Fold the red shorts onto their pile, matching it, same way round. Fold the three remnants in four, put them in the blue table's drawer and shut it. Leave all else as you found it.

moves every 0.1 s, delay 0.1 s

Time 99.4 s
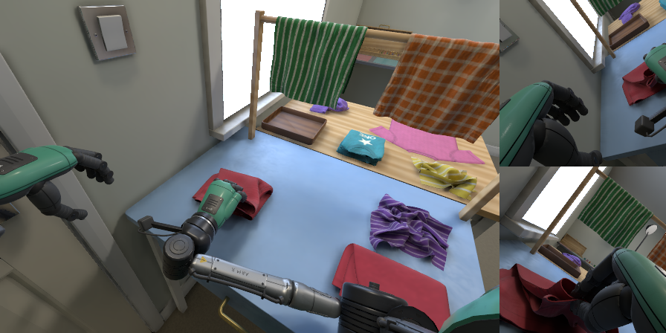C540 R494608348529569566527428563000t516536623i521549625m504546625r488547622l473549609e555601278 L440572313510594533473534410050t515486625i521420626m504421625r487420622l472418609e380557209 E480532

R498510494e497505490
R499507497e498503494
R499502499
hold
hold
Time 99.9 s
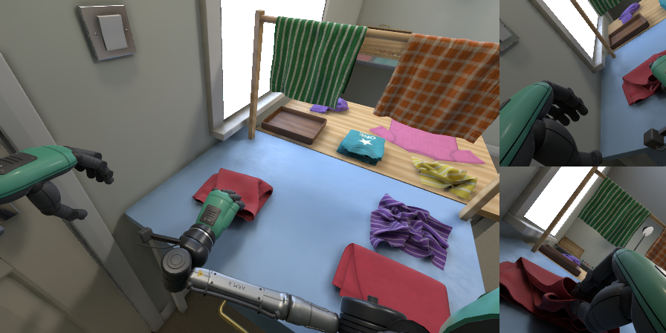C540 R493612346530567568526426561000t516537623i521549625m504546625r488547622l473549609e554603274 L440572313510594533473534410050t515486625i521420626m504421625r487420622l472418609e380556209 E480532

hold
R499500497
R499501493
R498502491
R498502491
R498502492
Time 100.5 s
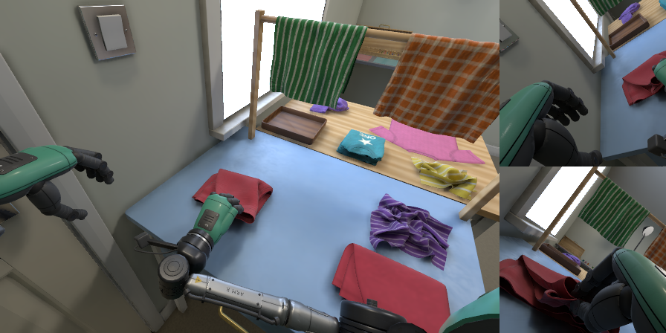C540 R492613343530567568526426562000t516537623i521549625m504546625r488547622l473549609e554603273 L440572313510594533473534410050t515486625i521420626m504421625r487420622l472418609e380557208 E480532

R499502493
R499501495
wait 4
Rt504535482i497478489m501491494r500501500l499501501
Rt502520491i499492495m500502497r499509501l498507501
Rt500498499i500513501m500515500r499517501l498518501
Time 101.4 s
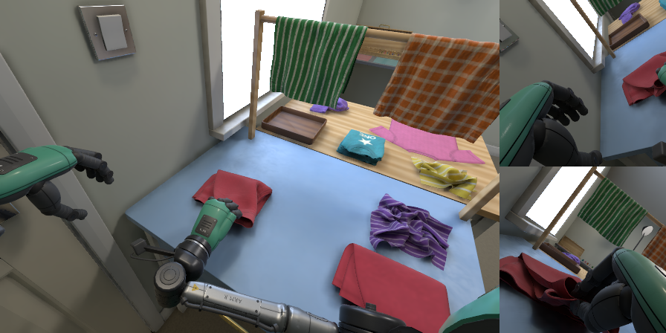C540 R491614340530567568526426561000t516537623i521549625m504546625r488547622l473549609e553604271 L440572313510594533473534410050t515486625i521420626m504421625r487420622l472418609e380557208 E480532

Rt499486501i500521500m500527502r499525501l499521500
Rt499482502i499521500m500522501r501517500l501515500
Rt499484502i499515499r501509499l501508499
Rt500494501i500505500m500503499l501505499
Rt500499500
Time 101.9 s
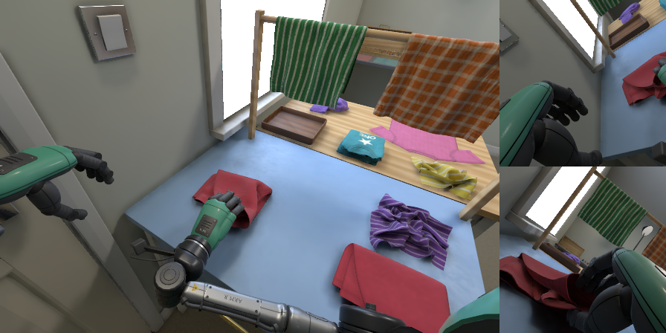C540 R491614340530567568526426561034t515522624i521571625m504572625r488571623l472570610e553604271 L440572313510594533473534410050t515486625i521420626m504421625r487420622l472418609e380557209 E480532

Rt500501500m500499500
Ri500499500
Rt500501500
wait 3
R500499498
R497497493
R495495488
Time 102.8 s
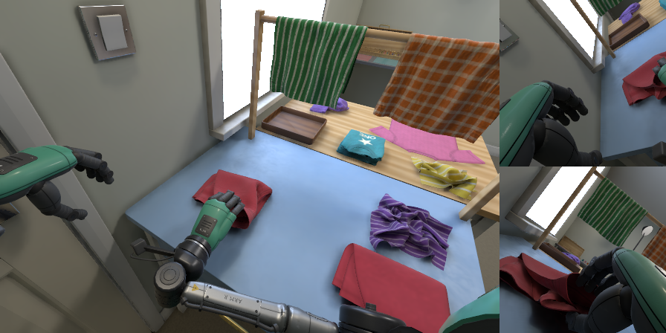C540 R491614340530567568526426561034t515522624i521571625m504571625r488572622l472574609e553604271 L440572313510594533473534410050t515486625i521420626m504421625r487420622l472418609e380557208 E480532

R495494486
R495493488
R496492491501500500500
R497491492
R497490493
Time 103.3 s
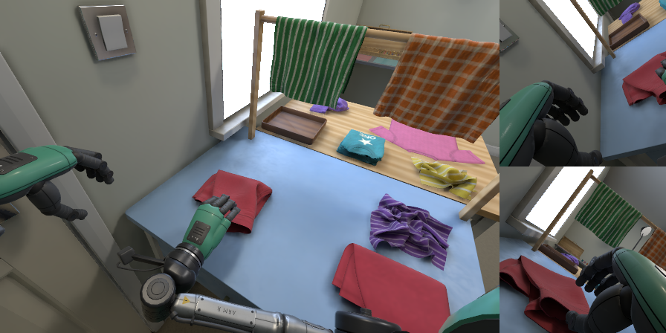C540 R489610334530567569526425561034t515522624i521571625m504571625r488572622l472574609e551605270 L440572313510594533473534410050t515486625i521420626m504421625r487420622l472418609e380557209 E480532

R497490493
R497490493
R498489494499500500500e495502493
R499486498497500501500e494503491
R501485501496500502500e495501495
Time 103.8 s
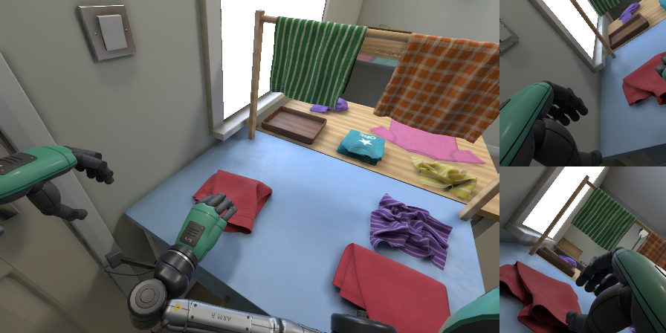C540 R487605330530567568526425561034t515522624i521571625m504571625r488572622l472574609e549605268 L440572313510594533473534410050t515486625i521420626m504421625r487420622l472418609e380557208 E480532

R501484502495500502500
R501484503495500502500
R501484503495500502500
R501487502496500502500
R501493501
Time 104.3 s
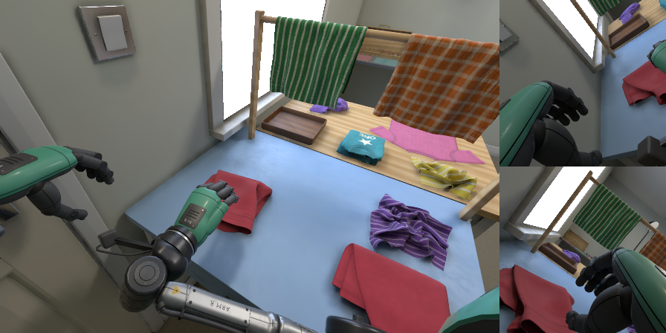C540 R487597331527574562529433568034t515522624i521571625m504571625r488572622l472574609e546605268 L440573313510594533473534410050t515486625i521420626m504421625r487420622l472418609e380557208 E480532

hold
R500499500500500500500
hold
R502499504498500501500t500496500i500505500m500505500r500505500l500504500
R507498516493500503500t500493500i500507500m500507500r500507500l501506500
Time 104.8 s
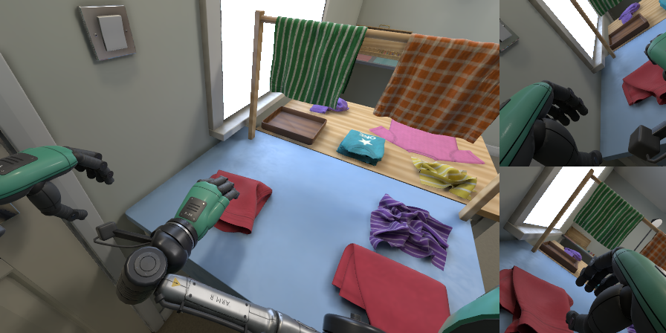C540 R487595332526575560530434569034t515522624i521571625m504571625r488572622l472574609e546605268 L440573313510594533473534410050t515486625i521420626m504421625r487420622l472418609e380557208 E480532

R510497526490501505500l500506500
R511496530488501505500
R512496530488501505500
R512496530488500505500
R511499530489500505500e496493515
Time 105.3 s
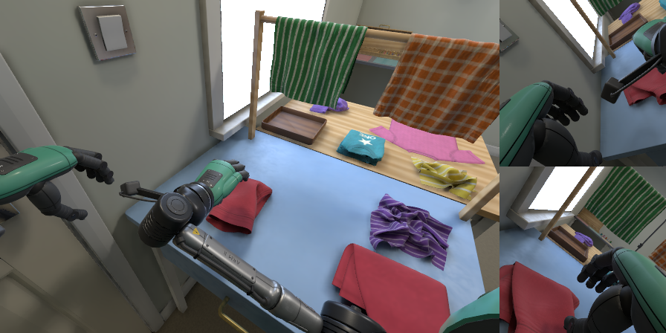C540 R492594344521587545535450579048t515515624i521578625m504578625r488578622l472581609e543603271 L440572313510594533473534410050t515486625i521420626m504421625r487420622l472418609e380557208 E480532

R511506531490500505500
R511512532490500505500
R511514532490500505500
R511515532491500505500
R510515532491500505500e502489518
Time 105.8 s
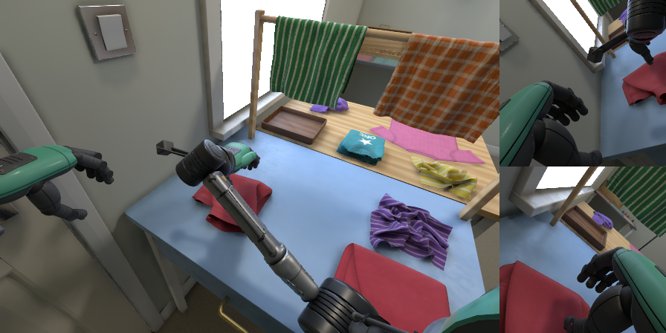C540 R498599360512596526539472587048t515515624i521578625m504578625r488578622l472581609e541599278 L440572313510594533473534410050t515486625i521420626m504421625r487420622l472418609e380556208 E480532

R510515532490500504500e509485526
R511515533490500504500e513482529
R510516528491500505500e513483525 L500500500
R506519515491500505500e512488516
R502519504492500504500e509494508
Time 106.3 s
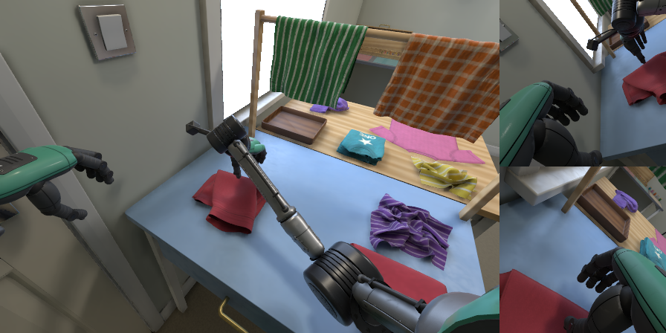C540 R503608377504600507541492591048t515515624i521578625m504578625r488578622l472581609e545591291 L440572313510594533473534410050t515486625i521420626m504421625r487420622l472418609e380556208 E480532

R501511500
hold
hold
hold
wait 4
R500504499
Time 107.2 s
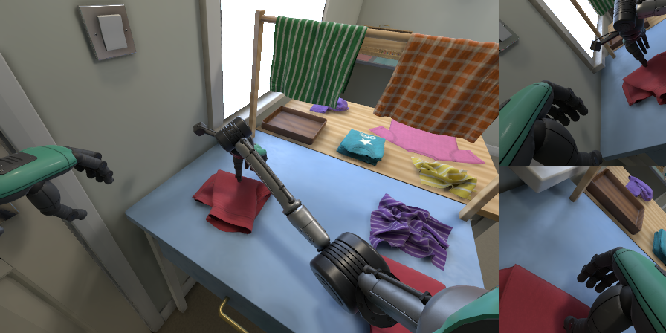C540 R504613378500600500541500591048t515515624i521578625m504578625r488578622l472581609e547590293 L440572313510594533473534410050t515486625i521420626m504421625r487420622l472418609e380556208 E480532

R500509498e506500500
R499512498e508500501
R499511498e506500501
R500511498
R500510499
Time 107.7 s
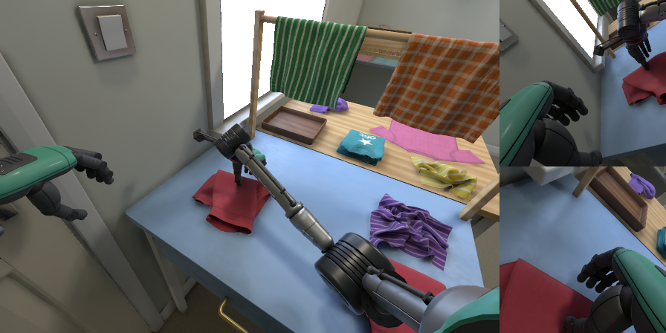C540 R503617377500600500541500591048t515515624i521578625m504578625r488578622l472581609e549590293 L440573313510594533473534410050t515486625i521420626m504421625r487420622l472418609e380556208 E480532

R500510499
R500509499
R500506500
hold
Rt500499500
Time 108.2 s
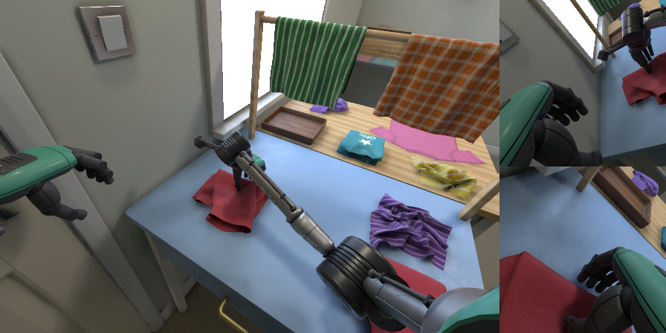C540 R503621377500600500541500591047t515516624i521578625m504578625r488578622l472581609e550591292 L440572313510594533473535410050t515486625i521420626m504421625r487420622l472418609e380557209 E480532

hold
Rt500503500i500497500m500497500r500497500l500496500
Rt500504500i500495500m500495500r500495500l500494500
R500503499r500494500l500494500
Rt500504500i500495500m500495500r500494500l500494500
Rt500504500i500495500m500495500r500494500l500494500
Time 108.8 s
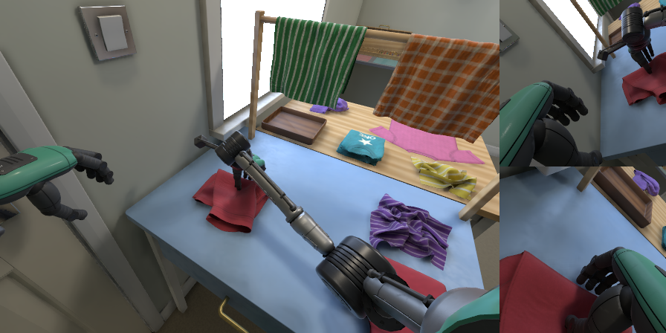C540 R503621377500600500541500591042t515517624i521574625m504574625r488574622l472575609e550591292 L440572313510594533473534410050t515486625i521420626m504421625r487420622l472418609e380557209 E480532

Ri500495500m500495500r500494500l500494500
Rt501504500i500495500m500495500r500494500l500495500
Rt501505500i500495500m500495500r500494500l500495500
Ri500495500m500495500r500494500l500495500
Rt501506500i500495500m500495500r500494499l500495500
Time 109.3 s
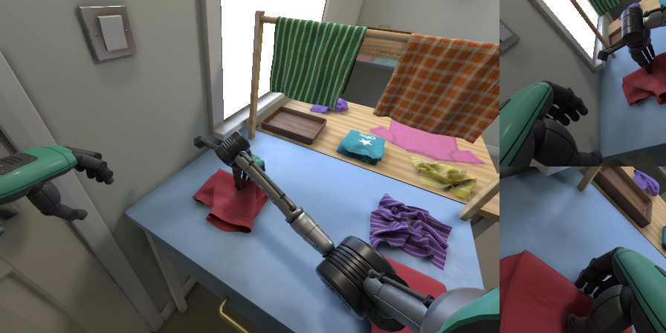C540 R503621376500600500541500591034t514518624i521567625m504567625r488565622l472567609e550591292 L440572313510594533473534410050t515486625i521420626m504421625r487420622l472418609e380557209 E480532

Ri500494500m500495500r500494499l500495500
Rt500502500i500494500m500495500r500494500l500495500
Ri500494500m500495500r500495500l500495500
Ri500493500m500495500r500495500l500495500
R501504500i500493500m500494500r500494500l500495500
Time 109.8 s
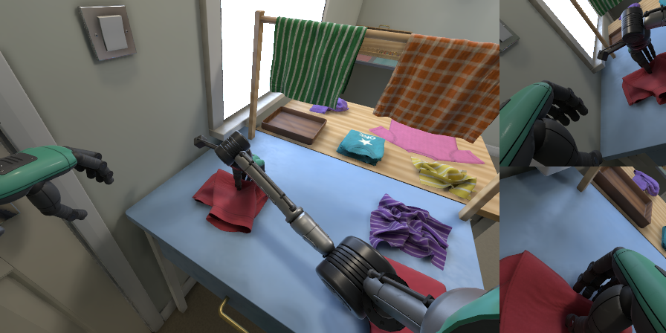C540 R503621377500600500541500591027t514518625i521560626m504560626r487557622l472559609e550591292 L440572313510594533473534410050t515486625i521420626m504421625r487420622l472418609e380557209 E480532

Ri500492499m500494500r500494500l501495500
Ri500491498m500494499r500494500l501495500
Ri499491498m500493499r500494499l500495500
Rm500493499l500495500
Ri499494498m500494499
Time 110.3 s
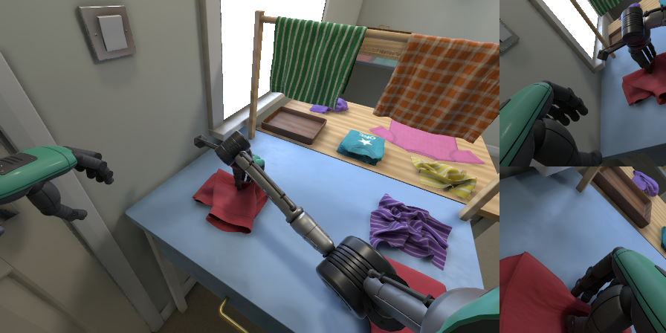C540 R503621377500600500541500591021t515517625i522553626m504554626r487550622l473552609e550591292 L440572313510594533473534410050t515486625i521420626m504421625r487420622l472418609e380556209 E480532

Rt501514498i499494498m501497498
Rt502531493i499487494m501493496
Rt504544485i498480490m501490494
Rt505544482i497477488m501487494
Rt506539482m501487494
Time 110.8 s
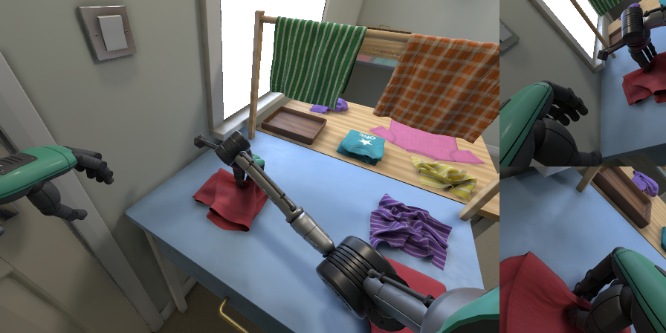C540 R503621377500600500541500591005t514528623i522548625m504550625r487547622l472549609e550591292 L440572313510594533473534410050t515486625i521420626m504421625r487420622l472418609e380556209 E480532

R500505498t506538482m502486493
R499504497t506540481i497477487m502485492
R499504496
R498504496
R498504496
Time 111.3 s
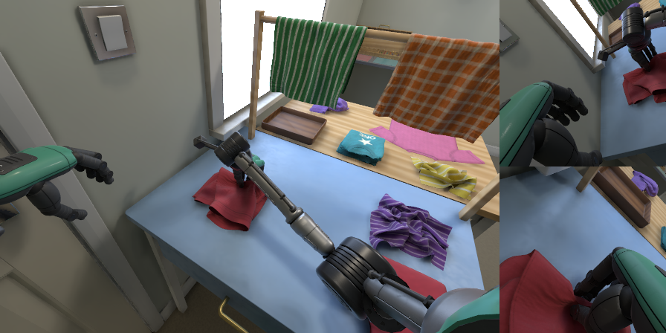C540 R503621376500600500541500591003t514532623i521549625m503551626r487548622l473549609e550591292 L440572313510594533473534410050t515486625i521420626m504421625r487420622l472418609e380556209 E480532

R498504495
R498504495
R498504495
R498504495
R498504496
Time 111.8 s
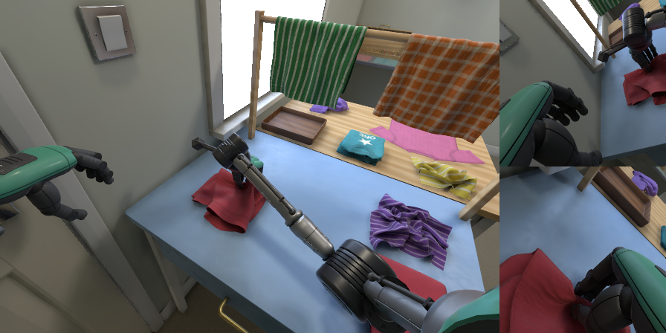C540 R502621374500600501541500591003t514532623i521550625m502550626r487548622l473549609e550592291 L440572313510594533473534410050t515486625i521420626m504421625r487420622l472418609e380556209 E480532

R499504496
R499504496
R499504497
hold
R499504498
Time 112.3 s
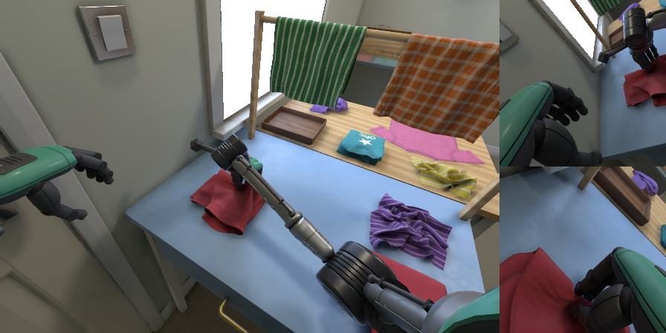C540 R502621373500600500541500591003t514532623i521550625m502551626r487548622l473549609e550592291 L440572313510594533473534410050t515486625i521420626m504421625r487420622l472418609e380556209 E480532

hold
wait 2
R499498497
R499491496
R499487496501500499500m503485492
R499485497
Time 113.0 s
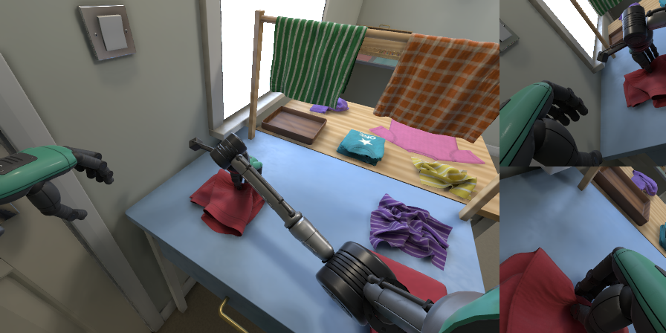C540 R501619372500600500541500591003t514532623i521549625m503550626r487548622l473549609e550592290 L440572313510594533473534410050t515486625i521420626m504421625r487420622l472418609e380556208 E480532

R499484497
R498483496501500500500
R498484494
R497483493501500499500
R497482492501500499500
